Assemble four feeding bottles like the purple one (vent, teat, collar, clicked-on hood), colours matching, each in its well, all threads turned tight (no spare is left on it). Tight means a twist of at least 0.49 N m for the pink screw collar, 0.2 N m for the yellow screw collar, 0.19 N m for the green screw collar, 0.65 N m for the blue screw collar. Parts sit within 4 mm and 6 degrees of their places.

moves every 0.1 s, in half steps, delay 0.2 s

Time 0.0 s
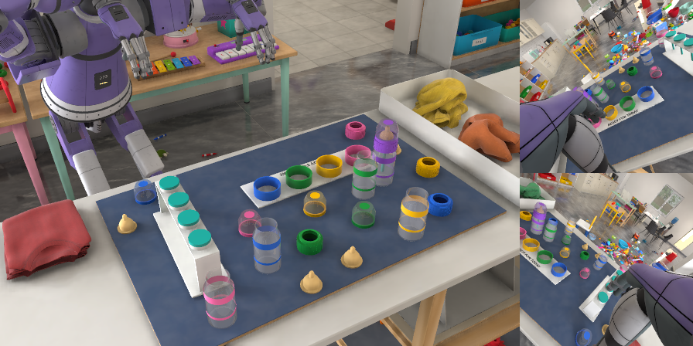C536 R421629539500600500560500420096t515488623i521606624m504606625r487607622e356584501 L488645585500600500440500580096t515512623i521394624m504394625r487393622e487638666

hold
B502502499
B506506497
B512512494
B519518491
B525523488
B529527486
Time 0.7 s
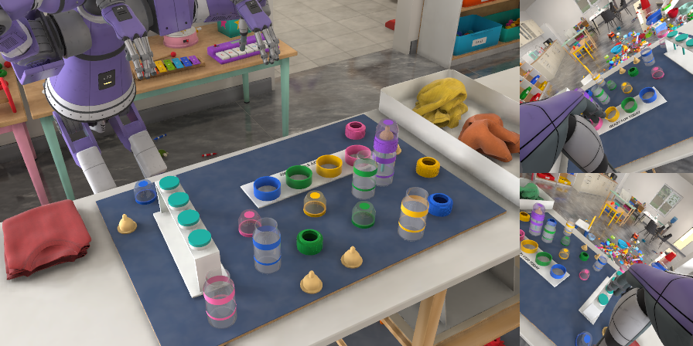C536 R424629537500600500559500419096t515488623i521606624m504606625r487607622e359584501 L492645583500600500441500581096t515512623i521394624m504394625r487393622e491638665

B532530484
B534532483
B536534482
B537534481
B536533482
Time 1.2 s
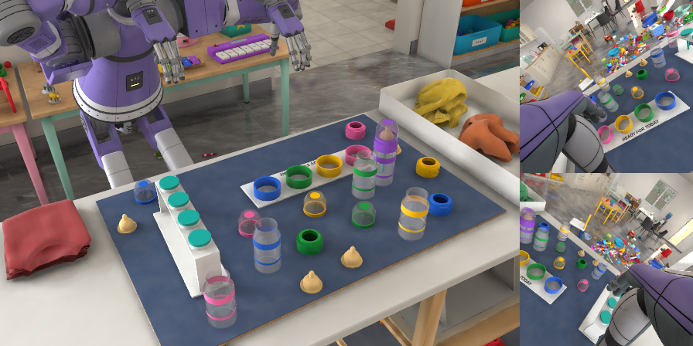C536 R443629530500600500554500416096t515488623i521606624m504606625r487607622e374584498 L514645571500600500446500584096t515512623i521394624m504394625r487393622e515638654

B534532483
B532530485
B527526487
B523521489
B518516491
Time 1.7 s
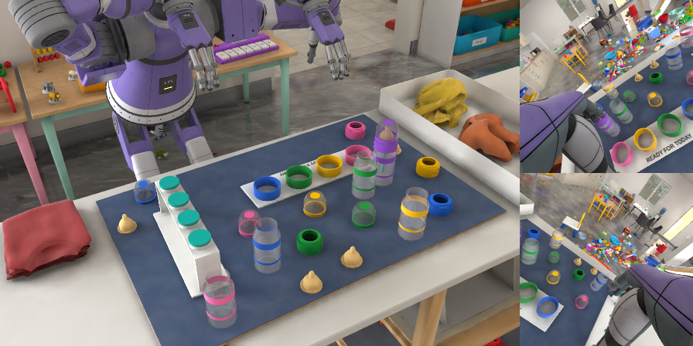C536 R464629520500600500549500413096t515488623i521606624m504606625r487607622e393584492 L537645557500600500451500587096t515512623i521394624m504394625r487393622e544638639

B511511494
B505506497
hold
hold
hold
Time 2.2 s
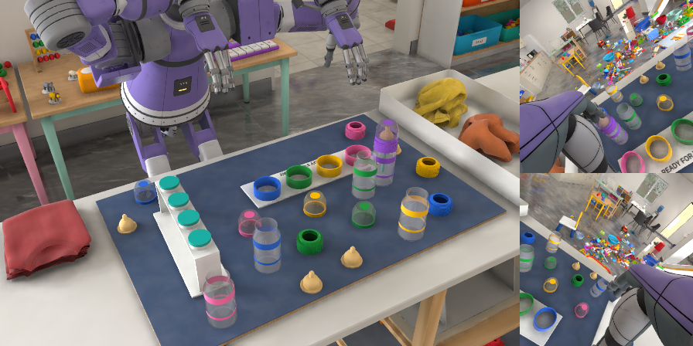C536 R471629516500600500547500412096t515488623i521606624m504606625r487607622e401584490 L545645551500600500454500589096t515512623i521394624m504394625r487393622e556638632

hold
hold
hold
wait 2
Rr500497501
Ri501500500m501500500r500476499
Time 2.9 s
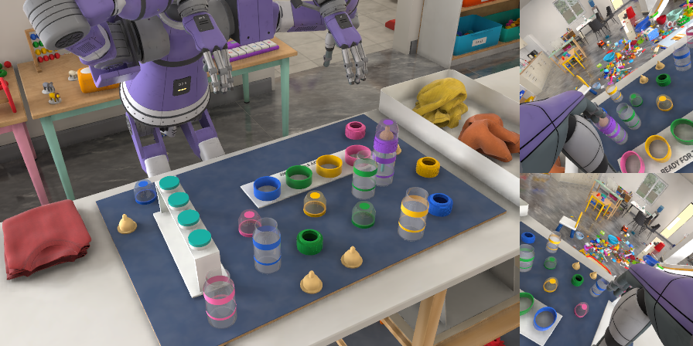C536 R470629517500600500547500412096t515488623i521606624m504606625r487607622e401584490 L544645552500600500453500589096t515512623i521394624m504394625r487393622e556638632

Ri502500500m502500500r501442481
Ri502500500r502441455
Rr503463450
hold
hold
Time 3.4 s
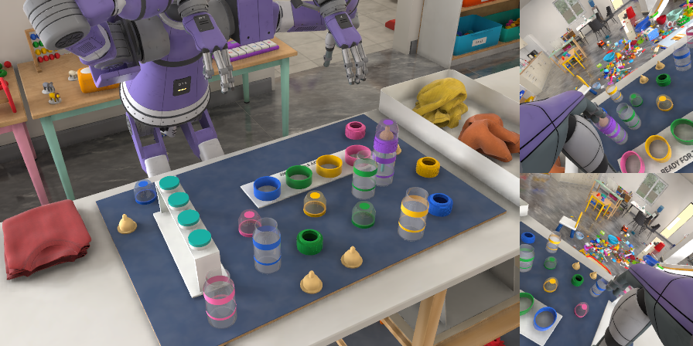C536 R471629517500600500547500412096t515488623i523605624m506606625r489543590e401584490 L544645552500600500453500589096t515512623i521394624m504394625r487393622e556638632

Rr500500494
Rr500501496
R500502503503500500500
R501508509507498500500
R502514516514498500500e498506497
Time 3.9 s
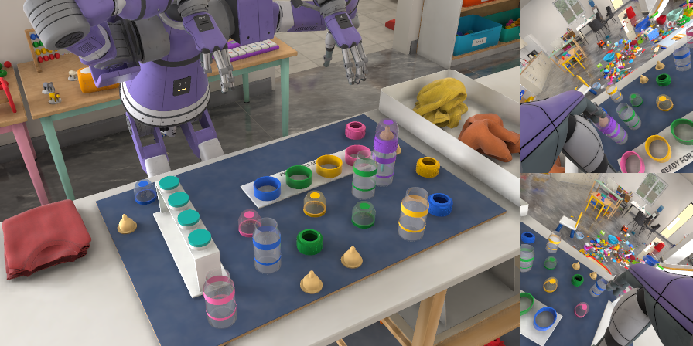C536 R471629517500600500547501412096t515488623i523606624m506606625r490540566e401584490 L544645552500600500453500589096t515512623i521394624m504394625r487393622e556638632

R501518526523498501500e495506496
R503522535532498500500e491510494
R502524545539496500500e491516491
R504522554546498499500e490518490
R505518563553500499500e489518491
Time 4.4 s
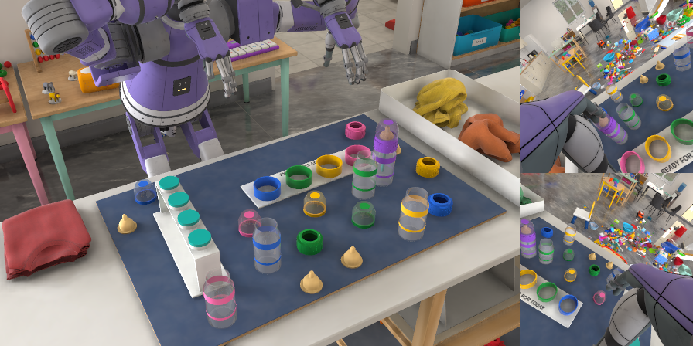C536 R471634524500598521548519414096t515488623i523606624m506606625r490540566e400586489 L544645552500600500453500589096t515512623i521394624m504394625r487393622e556638632

R507508569559502497500e486524488
R510498576568506496500e485528486
R512482577577510495500e484532487
R518464571581516494500e479532488
R528446564587524495500e479532488
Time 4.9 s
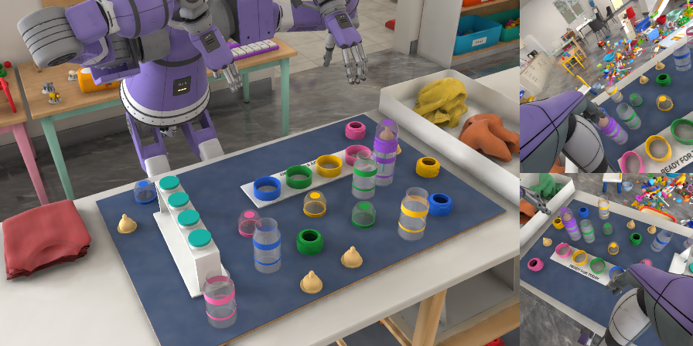C536 R473635545503572569548560436096t515488623i523606624m506606625r490540566e397592486 L544645552500600500453500589096t515512623i521394624m504394625r487393622e556638632

R536428543590530496500e478534489
R547414518595538496500e475538488
R557406487598546497500e475544488
R563410451597552498500e474542491
R568420413599560501500e471538494
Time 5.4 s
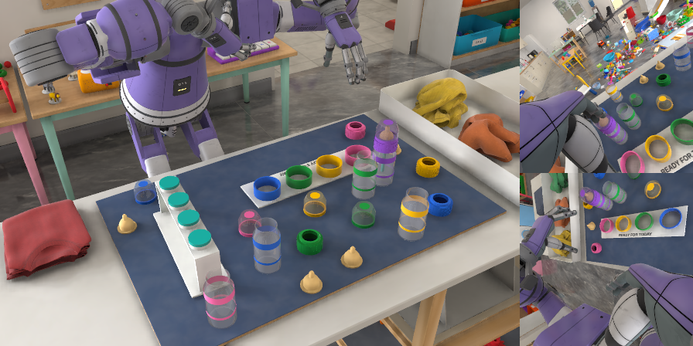C536 R484614557531496595542590490096t515488623i523606624m506606625r490540566e392600483 L544645552500600500454500589096t515512623i521394624m504394625r487393622e556638632

R568442374598566507500e471544494
R561474340597572513500e470544496
R548510317593576518500
R531550304594580526500
R513580320608572532500
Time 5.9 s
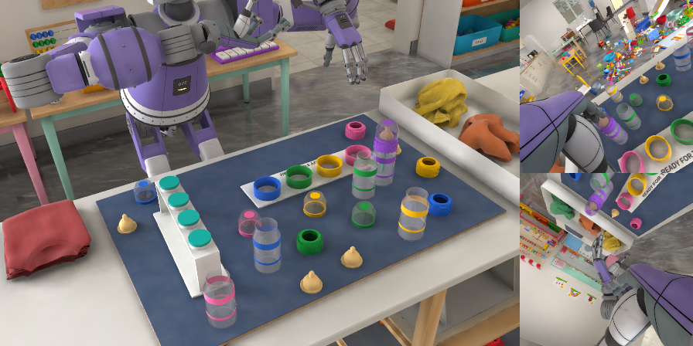C536 R503596522574438526549576543096t515488623i523606624m506606625r490540566e385611481 L544645551500600500453500589096t515512623i521394624m504394625r487393622e556638632

R496596344622568531500
R474596355635568525500
R447582373637570514500
R429576399634572506500
R422572430623570501500
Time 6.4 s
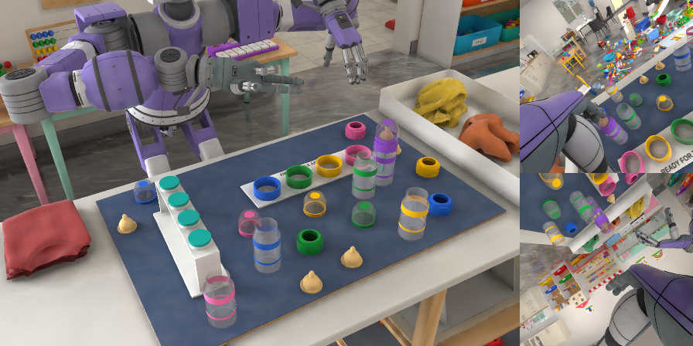C536 R501620474567492427573526564096t515488623i523606624m506606625r490540566e380619481 L544645552500600500453500589096t515512623i521394624m504394625r487393622e556638632

R420552456605560500500
R423528478587548498500
R427512493577542498500e469500512
R435506504568536499500e471504511
R442502514563530500500e475504510
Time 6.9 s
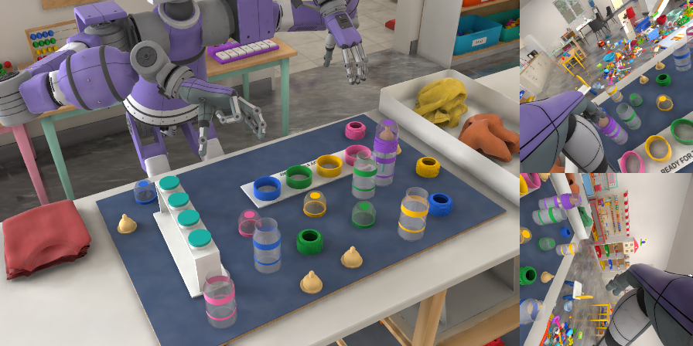C536 R478638460524572434597481514096t515488623i523606624m506606625r490540566e372622484 L544645551500600500454500589096t515512623i521394624m504394625r487393622e556638632

R445496522559526500500
R450494526552522500500
R457492526546520499500
R462494522540516501500e484504509
R450508506529514509500e476510512
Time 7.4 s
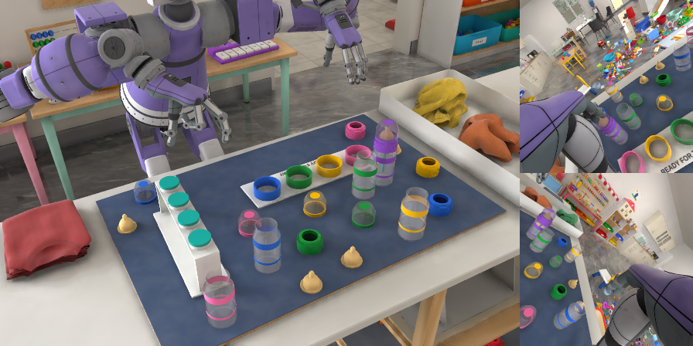C536 R462638467513597478596482478096t515488623i523606624m506606625r490540566e364622487 L544645552500600500453500589096t515512623i521394624m504394625r487393622e556638632

R439524489519512516500e472508515
R444526486513510515500e479512512
R457520491508508511500e487508509
R474512494506504508500
R489506498
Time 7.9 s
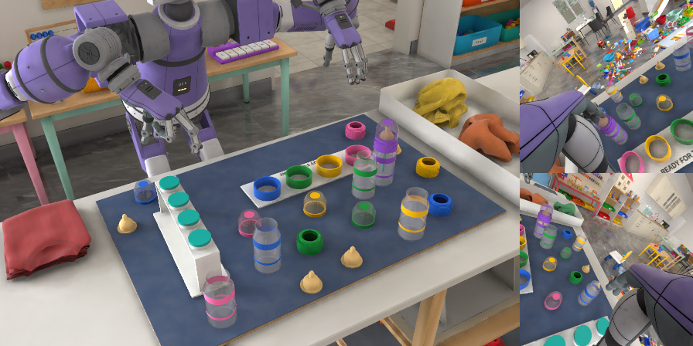C536 R448642468503600499593497463096t515488623i523606624m506606625r490540566e358624491 L544645552500600500453500589096t515512623i521394624m504394625r487393622e556638632

R497502500
hold
hold
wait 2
Li501500500r500513502
Li502500500m501500500r501546492
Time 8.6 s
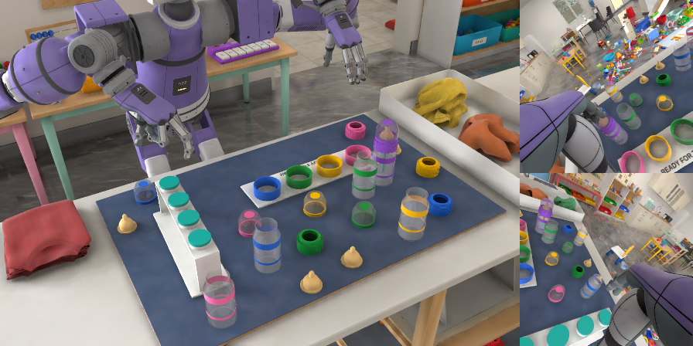C536 R445643468500600500593500462096t515488623i523606624m506606625r490540566e356624492 L544645552500600500453500589096t515512623i521394624m504394625r487393622e556638632

Li502500500m502500500r502561468
Lm502500500r502549450
Lr502521458
hold
Lr500501493
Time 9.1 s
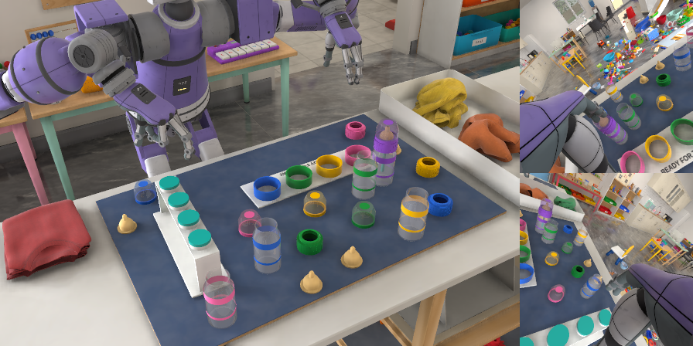C536 R445643468500600500593500462096t515488623i523606624m506606625r490540566e356624492 L544645552500600500453500589096t515512623i523394624m506394625r490459582e556638632

Lr500499495
Lr500499496
L505500497498498504500
L509502491496496508500e500514493
L514506485494494512500e500522486
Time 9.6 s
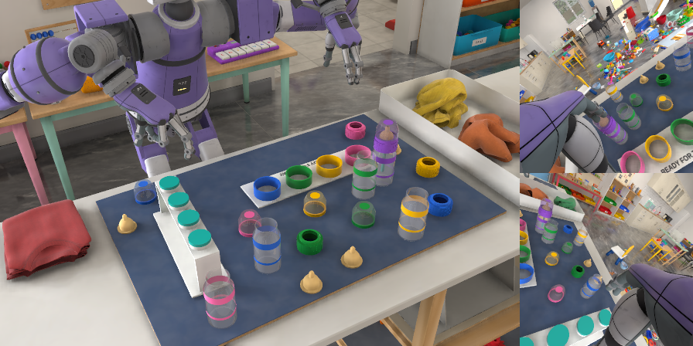C536 R445643468500600500593500462096t515488623i523606624m506606625r490540566e356624492 L544645551500600500453500588096t515512623i523394624m506394625r490460567e556638632

L519506479492492516500e500532483
L524508471489490520500e500538476
L524512461489490522500e500544466
L523518452490490527500e499550454
L519520440489490530500e500550444
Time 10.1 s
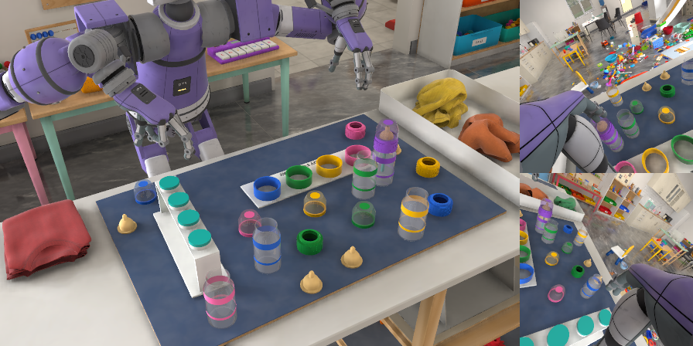C536 R445643468500600500593500462096t515488623i523606624m506606625r490540566e356625491 L549647545485599492447499585096t515512623i523394624m506394625r490460566e556645628

L514524426490492531500e499548432
L504526412493496532500e497544416
L489528398495498531500e494536404
L470528381499500530500e491528389
L452526372504502527500
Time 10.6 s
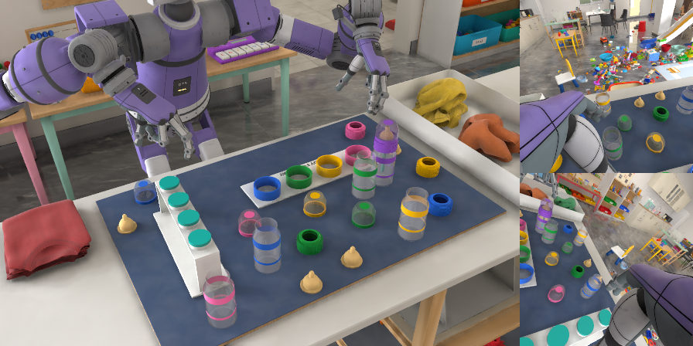C536 R445643468500600500593500462096t515488623i523606624m506606625r490540566e356625491 L551653525458589484444488582096t515512623i523394624m506394625r490460566e556657611

L433522371509504520500
L417518372515504514500e476484375
L404512374516504506500e471468376
L398506383518502497500e465456380
L395502396516502488500e457446386
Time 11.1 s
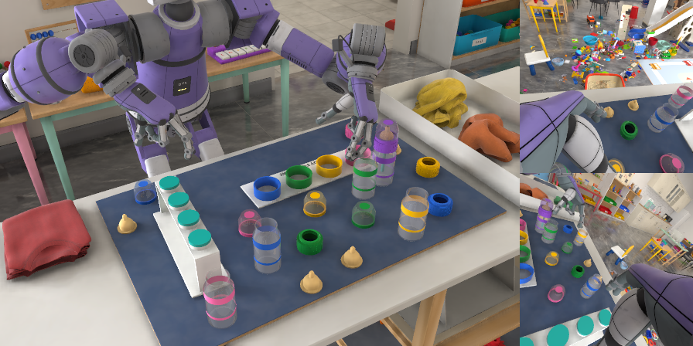C536 R445643468500600500593500462096t515488623i523606624m506606625r490540566e356625491 L533658491440580494451469581096t515512623i523394624m506394625r490460566e551660578

L397498406515500480500e451436395
L409494420513496474500e447430408
L423490432510494469500e445428421
L436484440505494465500e443426433
L450480450502492464500e445428446
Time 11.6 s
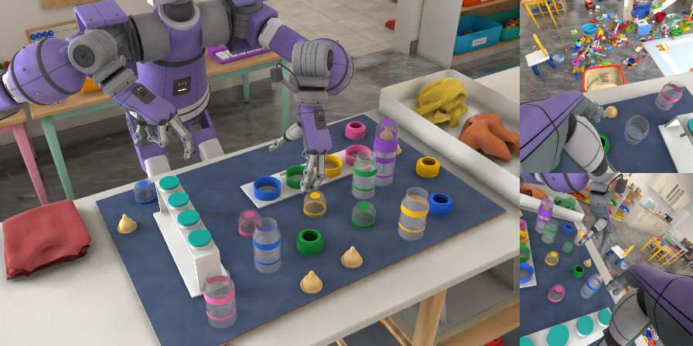C536 R445643467500600500593500462096t515488623i523606624m506606625r490540566e356625491 L507658466454589507445466576096t515512623i523394624m506394625r490460566e538644548

L463476458499490464500e443434454
L475476464496490466500e449444465
L481472469493490469500e454450473
L489474478493490473500e462460480
L494476485495494479500e473464490
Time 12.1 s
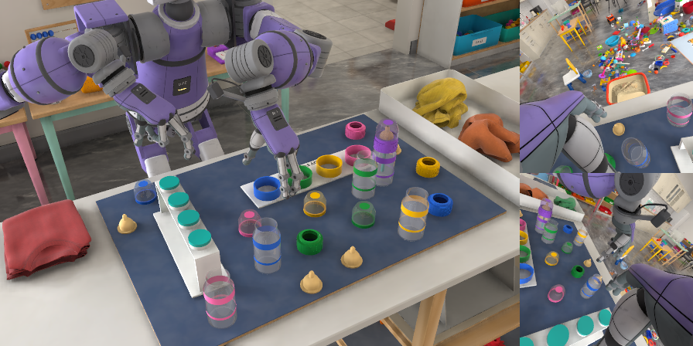C536 R445643468500600500593500462096t515488623i523606624m506606625r490540566e356624492 L497653453485599505431486571096t515512623i523394624m506394625r490460566e523625533

L496484488495496486500e479476491
L499490491497496492500e489486498
Re498496501 Le494494499
L500500500499500498500
hold
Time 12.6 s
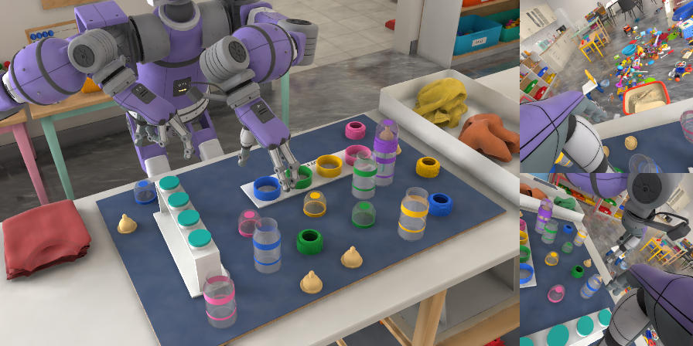C536 R445644468500600500593500463096t515488623i523606624m506606625r490540566e356625491 L496649449500600500426499567096t515512623i523394624m506394625r490460566e515617530

hold
R487514492t500502501i500495501m500498500 L500528500500508500500t500498501i500505501m500502500
R471530484t500507501i500489501m500492500 L501560502500516500500t500495501i500507501m500505500
R457546477t500511501i500486501m500488500 L501588502501520502500t500496501m500505500
R449552472t500513501i501489500m500488500 L498602501501524502500t500495501m500505500
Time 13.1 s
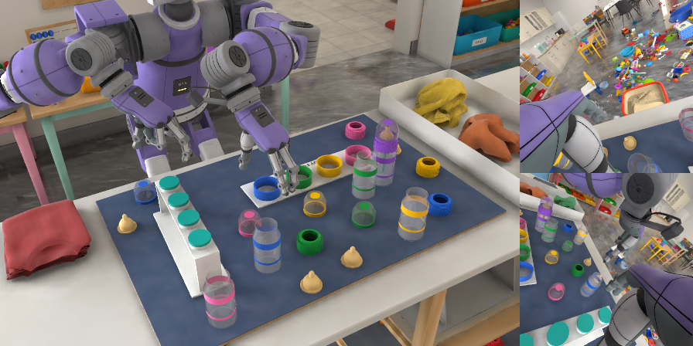C536 R443645466500600500593500462096t515489623i523602625m506605625r490540566e355625492 L496652449500600500429500570096t515511623i523398625m506395625r490460566e516618530

R454548476t500510500i501496500m500490500 L498592501500526500500t500494501i500502500m500502500e525550514
R465536481t500505500i500497500m500495500 L500572503500524500500t500484502i500507501m500506500r500500497e523534516
R480520489t500505500i500497500 L501538502500514500500t500497500i500502500m500502500r500500499
Rt500517500i499490500m500492499r500500498 L500514500500506500500t500504499i501498500r500500501
R500500500498502501500t500505500i500498500m500497500r500500499
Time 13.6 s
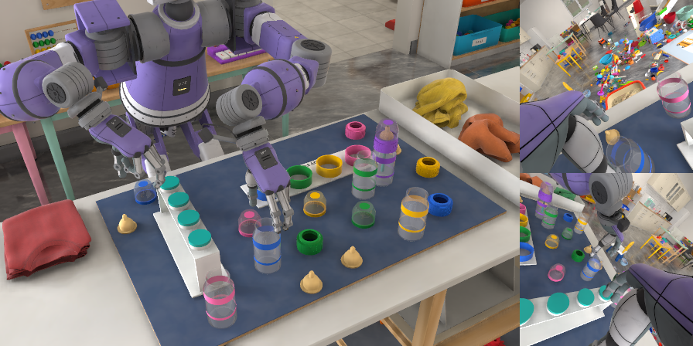C536 R432657461500600500593500463070t515504624i524589626m506590625r490540566e346627500 L496675450500600500445500584079t515498626i523406626m506403625r490460565e524631534

Rt500496500i500503500m501500500r500500501 Lm500499500r500500501
Rr500500501
Rm500502500
L500504500t500496500i500503500m500503500
L502528499t500491500i500508500m500509500
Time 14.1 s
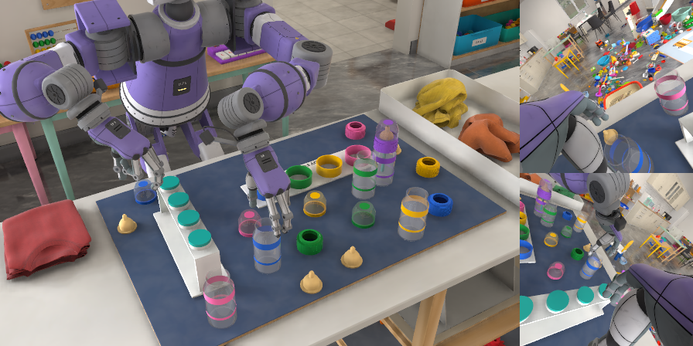C536 R432657460500600499592500462067t515506625i524588626m507588625r490540566e345627500 L496675450500600500446500584088t515505624i524402626m506402625r490460566e524632534

L500550497t500488500i500511500m500512500
L499554498t500488500i500511500m500512500
L498544501t500488500i500511500m500512500
L500532500t500489500i500511500m500512500
L500520500t500495500i500511500m500506500
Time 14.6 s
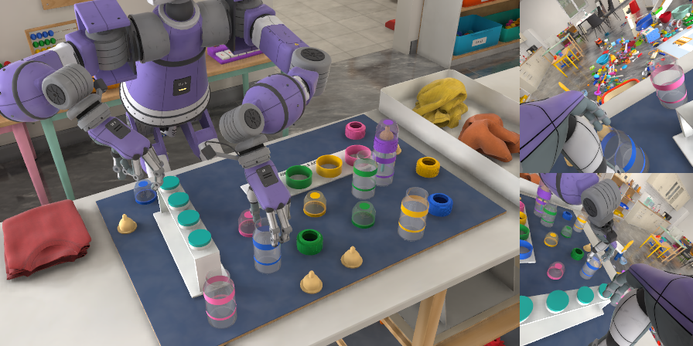C536 R432657460500600499592500462068t515505625i524588626m506588625r490540566e345627500 L496685450500600500446500584061t515491624i524415626m506416625r490460566e523637535

Lt500497500i499499500m500499500r500500499
Lt500491499i499499499m500501499r500500497
L500506500t500487499i499501500m500503499
R504504502500496500500 Li500504500m500505499r500500497
R519520516501482502500 Lt501487499i500508500m500508499r500500497
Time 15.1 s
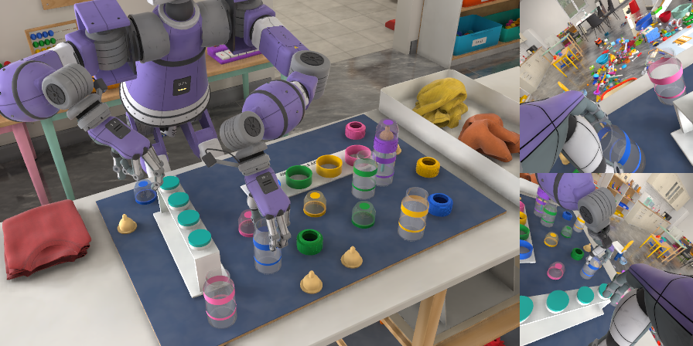C536 R432657460500600499592500462068t515505625i524588626m506588625r490540566e345627500 L496688450500600500446500584052t515487624i524419625m506420625r490460564e523640535

R536540531501468502500 L501498502500502500500
R553558544500458500500 L502480506500512500500i499507499r500500497
R560568553502452499500 L501460519500524500500i499506499r500499497e537474518
R552562549502450499500 L501442546500534500500
R538548537500454500500 L502436572501540502500t500486498r500499497
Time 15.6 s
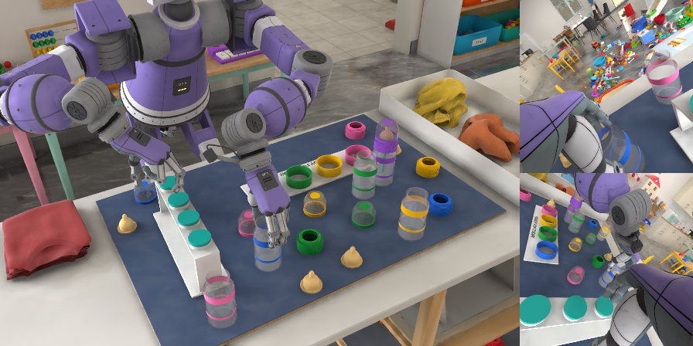C536 R441667468499600500599501487068t515505625i524588626m506588625r490540566e349631497 L496686451500600500452500588051t515487625i524421626m506421625r490460560e525639536

R520526518500472500500 L502444589501542502500
R506508505 L501462599501542502500
L499480603500540500500r500499499
L500496605502540499500e558498579
L502504606503542500500e555496586
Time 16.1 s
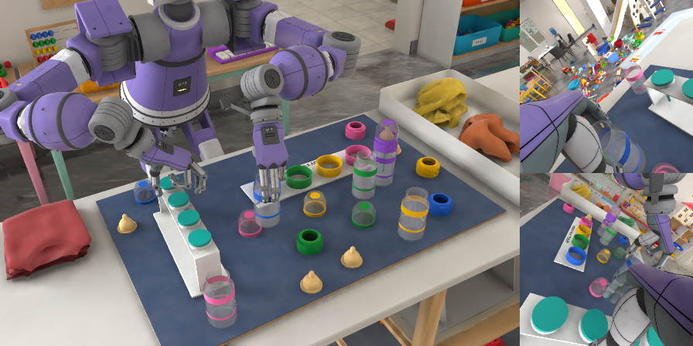C536 R448676475500600500599500514068t515505625i524588626m506588625r490540566e356636493 L496672472500600499487501599051t515487624i524421625m506420625r490458557e543633550

Re496492501 L501510609503542500500
L501516609503542500500
L500518600501540502500
L499518586501542502500
L500514563503538500500
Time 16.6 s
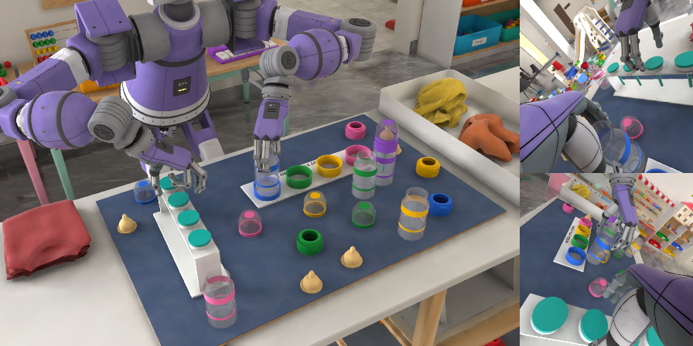C536 R448675474500600500599500514068t515505625i524588626m506588625r490540566e356635493 L497674501501600499526500597051t515487624i524421625m506420625r490458556e557634573

L500510534503522500500
L500504510
hold
hold
R497518500t500502500i500497500m500497500 L499514498
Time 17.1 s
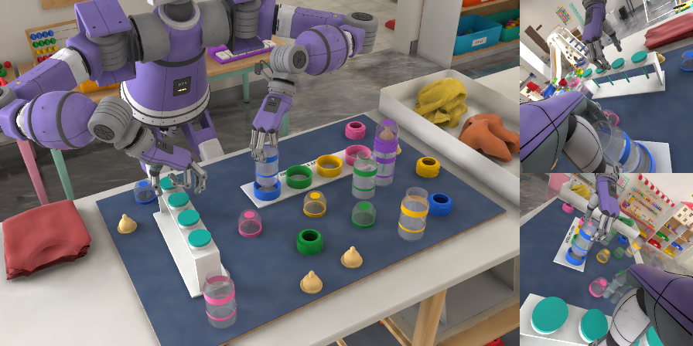C536 R448675474500600500599500514068t515505625i524588626m506588625r490540566e356635493 L497677513500600500545500589051t515487624i524421625m506420625r490458556e561635587

R496532501t500508500i500492500m500491500 L499526498
R497530500t500511500i500489500m500488500 L499530498
R500520500t500510500i500489500m500488500 L500528500
R500510500t500510500i500488500m500488500 L501526502
Rt500510500i500489500m500495500 L500526500
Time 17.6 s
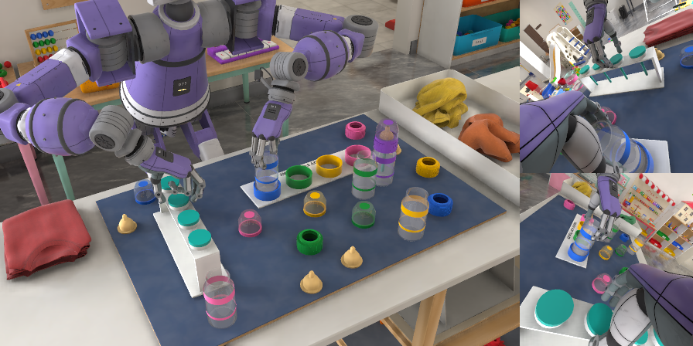C536 R447681474500600500599500514050t515514625i524579626m506578625r490540566e355637493 L496682512500600500545499589051t515487624i524421625m506420625r490458556e561637587

Rt500499500i500499500m501500500 L500522500
Rt500504499i499499499m500499499r500500499 L500516500
Rt501510498i499496498m500496498r500500497 L500508500
R500502500t501513497i499494498m500494498 L502508499500500500500
Rr500500497
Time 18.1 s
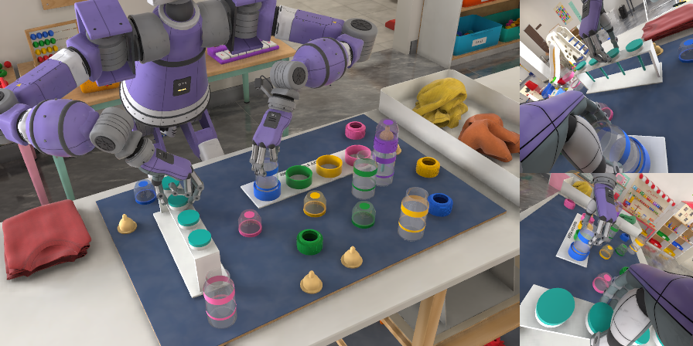C536 R447682474500600500599500514042t515517625i524574626m506573625r490540565e355637493 L496687512500600500545500589051t515487624i524421625m506421625r490458556e560640587

Rt501513498i500492499m500492499r500500497 L503506500
hold
Rr500500497
R500496500t502513498 Lt500490499i500504500m500505499r500499500
R500476500500508500500r500501497 L500504500t500497500i500501500m500502500r500499500
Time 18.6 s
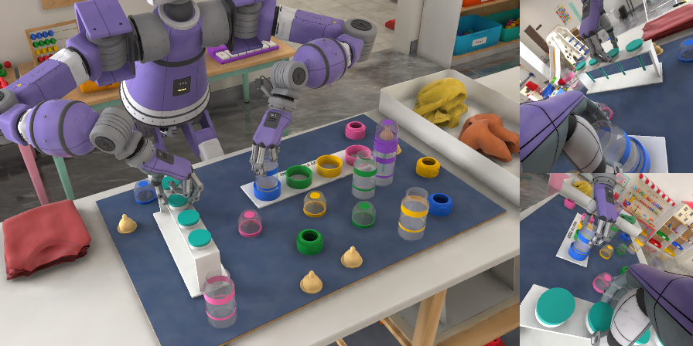C536 R447682474500600500599500514039t515518624i524573625m506572625r490541561e355637493 L496687512500600500545500589051t515487624i524421625m506421625r490458556e560640587

R500450500500516500500 L500502500t500501500i500499500m500499500r500501500
R500416500499522498500 Lt500501500i500499500r500501500
R502390499500526500500r500501498 L502500499t500501500i500498500m500498500
R505378504500526500500 Lt500502500i500497500m500497500
R516388513500526500500e520460483 L500492500500502500500t500505500i500494500m500494500r500500502
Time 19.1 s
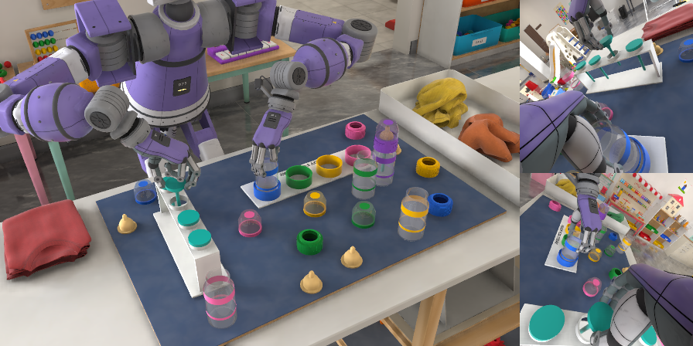C536 R447668474500600500600500500039t516518624i524572625m506572626r490542557e354634494 L496687512500600500545500589055t515489624i524420625m506420625r490458556e560640587

R545426537500526500500e542466473 L500470500498516501500t500510500i500489500m500489500r500501505
R577468561500526500500e568478462 L502442499498530501500t500514500i500485500m500485500r500502506
R593496574500528500500e589486457 L507414500500542500500r500502506
R592506572502526499500e597486461 L514402500502546499500r500501505
R577506561502522499500 L532430500500542500500
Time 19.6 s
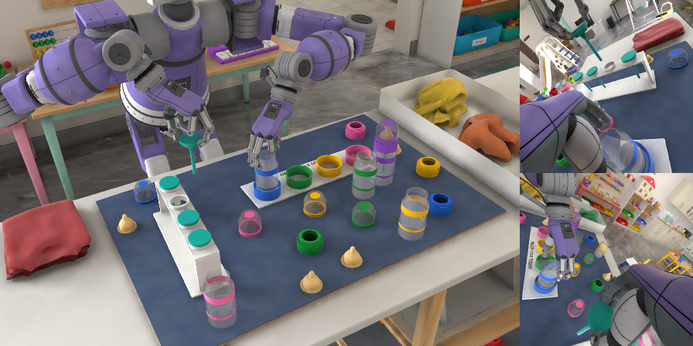C536 R459648484500600499597500476039t516518624i524572625m506571626r490542556e363625487 L497678512500600500558500581082t515502624i524405626m506405625r490460561e561636587

R557506546502516499500 L548472498501532502500
R549506539502514499500 L558494499501526502500
R550506540499514498500 L564500497500528500500r500500501
R567510553500518500500 L584508497502536499500
R583514566500524500500 L608516497502546499500e498506490
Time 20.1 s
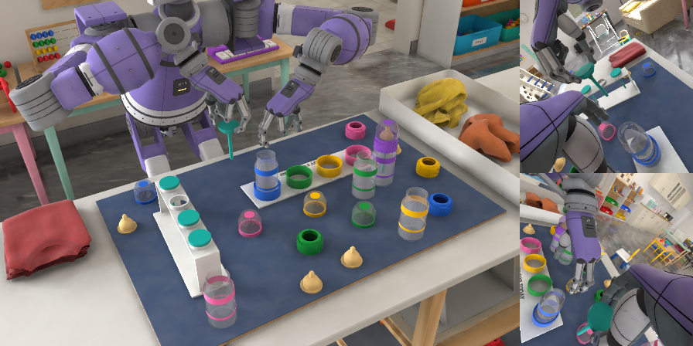C536 R478649498500600500591500459039t516518624i524572625m506571626r490542556e387622480 L508666512499600500582501557088t515505624i524402625m506402625r490460565e562631588

R579518560500526500500 L619522495499550498500e496502481
R559518546499526498500 L620522496499552498500
R530510525500516497500 L617524496500554497500
R507502507 L613524494500552497500
L594522495500550497500
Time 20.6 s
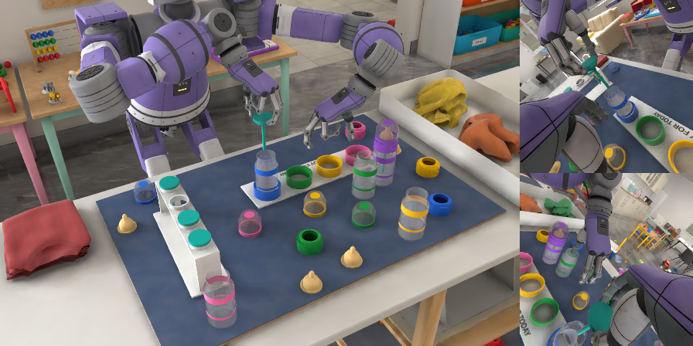C536 R496653513500600500580500440039t516518624i524572625m506571626r490542556e416619481 L538671511499600500599501516088t515505624i524402625m506402625r490460566e561632584

L574520497500548497500
L540512498500532497500
hold
L502500499
hold
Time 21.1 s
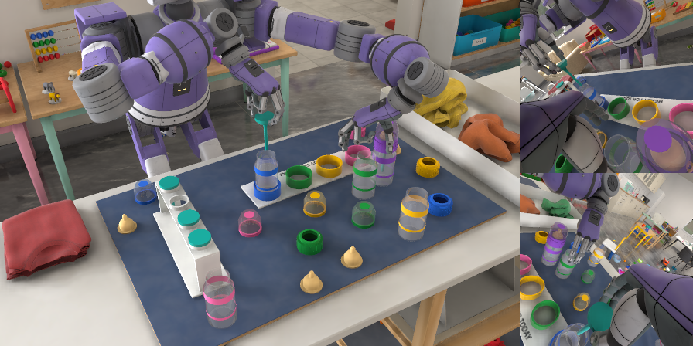C536 R496653512500600500580500440039t516518624i524572625m506571626r490542556e418619481 L557675510498600500598502479088t515505624i524402625m506402625r490460566e555632568

R500506500 L500506500500500497500t500496500i499503500m500503500
R500530497501500502500 L500528500t500491500i499508500m500509500
R500558497500500503500e495526496 L501550502500500497500t500487500i500512500m500512500
R500580497e496538498 L501554502t499488500i500511500m500512500
R502588499e494550499 L501546502499500498500t499488500i500511500m500512500e501512504
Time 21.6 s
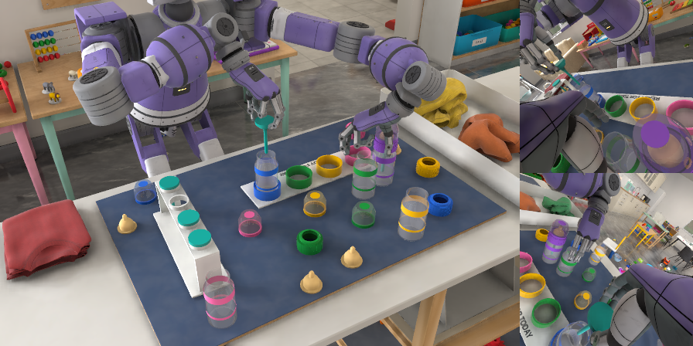C536 R496658512500600500580501440039t516518624i524572625m506571626r490542556e417621481 L557679510500600501598500479076t516499624i523408626m506408625r490460566e555633568

R500574500e496544501 L500532500t500489500i500511500m500512500
R498554501 L500520500t500490500i500511500m500510500
R500536500 L500512500t500498500i500499500m500500499r500500499
R500522500 Lt501492499i499500499m500501499r500500497
R502510499 Lt501487499i499502500m500503499
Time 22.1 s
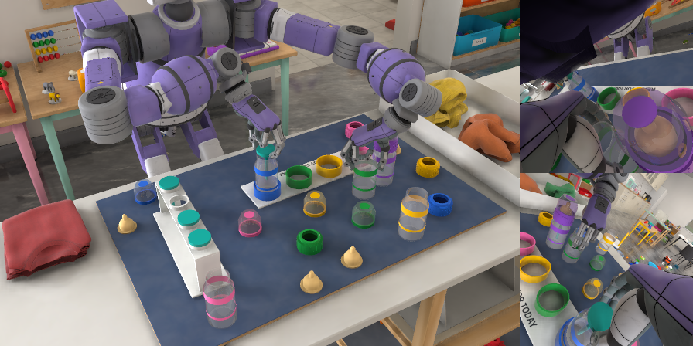C536 R496677512499600500580501440039t516518624i524572625m506571626r490542556e416631481 L557688510501600500598499478052t515488625i524421626m506421626r490460566e554637568

R500504500 Lt501489499i499505500r500500497
Lt501487498i499508499m500508499r500500497
hold
Lr500500497
Lr500499497
Rt501513498i498493499m500493497r500501500
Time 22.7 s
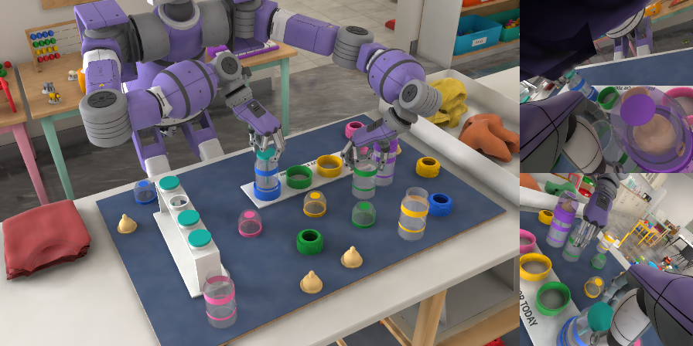C536 R496679512500600500580500440039t516518624i524572625m506571626r490542556e416633481 L557689510501600500598499478051t515486624i524420625m506420625r490460561e554637568

Lr500499498
Rt501510499i499495499m500495498 L502500499500498500500
R500502500t500503500i500498500m500498500 L500482500500486500500r500499498
Rt500499500i501501500m500501501r500499500 L498458501500470500500
Rt500499500i501502500m500502501 L492428503500460500500
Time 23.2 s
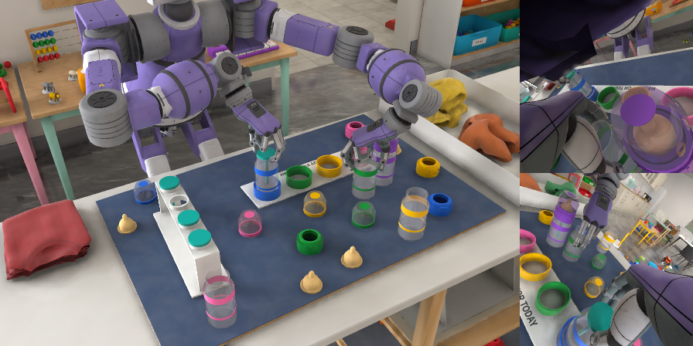C536 R496679512500600500580500440040t516517624i524572625m506571625r490543556e416633481 L557688510501600500598499480051t515487624i524420625m506421625r490459557e554637568

Rt500499500i500502500m500502500 L480412507500454500500t500486499r500499499
R500498500t500498500i500502500m500502500 L453434516500452500500
R500492500500502500500t500495500i500506500m500507500r500499502 L422470525500452500500e522492590
R500470497500510500500t500490500i500511500m500513500r500499505 L407500531501452502500e516496589
R496450488500518500500t499486500i500515500m500516500r500499506 L402516535500452503500
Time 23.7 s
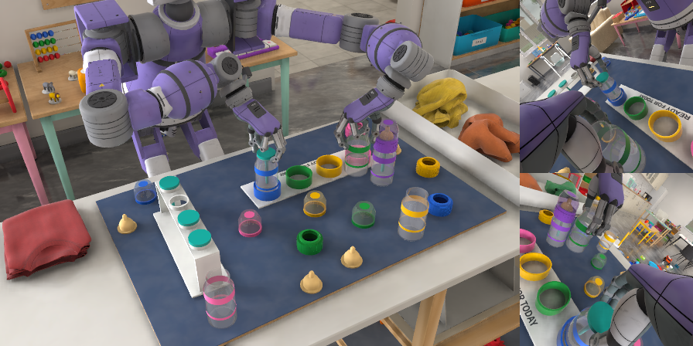C536 R496678512499600500580501440046t516514624i524575625m506574626r490542556e416633481 L550671513502600500598498520051t515487624i524420625m506421625r490457556e560633582

R488450452498526501500t499484500i499517500m500517500r500499506 L402524535500452503500
R481462413498530501500i499513500m500512500r500499505 L404524534500450503500
R476484390500532500500t500495500e446486489 L418522526500452503500
R472502383500532500500r500500502e445498492 L436518520500456503500
R473508385500530500500e452504495 L466510511500472503500
